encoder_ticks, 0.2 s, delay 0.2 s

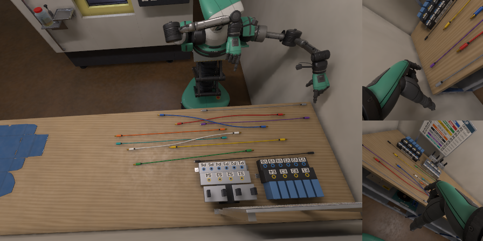R joints 146 19 -83 99 -84 98 -99, 429 43 268, 0 0 -100, 100 0 0, 72, tips 15 -12 123, 15 105 124, 6 44 75, -10 40 66, -22 39 60. L joints 96 77 -59 87 70 -78 3, 578 517 118, 0 24 -97, -100 -2 0, 72, tips 15 12 123, 15 -106 124, 6 -43 75, -10 -40 66, -22 -39 60. Torso joints 155. Base. Camera 1149 -251 1003, -45 -2 -89, 5 100 -5
3708,2263,1109,3176,1092,3165,921,72,15,-12,123,15,105,124,6,44,75,-10,40,66,-22,39,60,3138,2927,1379,3041,2840,1165,2087,72,15,12,123,15,-106,124,6,-43,75,-10,-40,66,-22,-39,60,155,0,0,2048

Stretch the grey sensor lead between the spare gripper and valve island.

3705,2263,1108,3178,1091,3163,922,72,15,-12,123,16,106,124,6,43,75,-10,40,67,-21,39,60,3219,2929,1271,3024,2812,1192,2077,72,15,12,123,16,-106,124,6,-44,74,-10,-40,67,-21,-39,60,156,0,0,2048
